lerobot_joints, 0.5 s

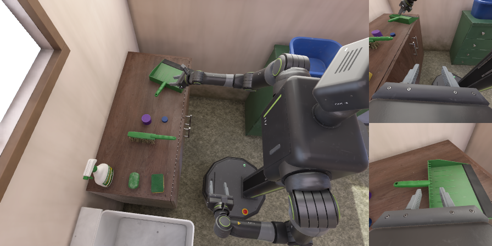R joints 4 28 78 7 -33 27, 566 -487 949, 75 -26 -61, -33 -94 0, 47. L joints -23 12 115 -109 89 -91, 262 131 998, 5 -85 -52, -100 -1 -7, 58. Torso joints 941. Camera 423 306 2028, 3 -43 -90, -99 -11 2
{"right_j1.pos": 3.9, "right_j2.pos": 28.0, "right_j3.pos": 77.7, "right_j4.pos": 7.3, "right_j5.pos": -33.2, "right_j6.pos": 26.8, "right_grip.pos": 42, "left_j1.pos": -22.5, "left_j2.pos": 11.9, "left_j3.pos": 114.8, "left_j4.pos": -109.4, "left_j5.pos": 88.7, "left_j6.pos": -91.5, "left_grip.pos": 53, "t1.pos": 941.3}

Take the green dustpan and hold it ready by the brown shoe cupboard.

{"right_j1.pos": 4.2, "right_j2.pos": 27.9, "right_j3.pos": 77.2, "right_j4.pos": 7.1, "right_j5.pos": -33.1, "right_j6.pos": 26.8, "right_grip.pos": 42, "left_j1.pos": -24.9, "left_j2.pos": 8.4, "left_j3.pos": 115.7, "left_j4.pos": -112.9, "left_j5.pos": 91.0, "left_j6.pos": -92.3, "left_grip.pos": 50, "t1.pos": 941.3}
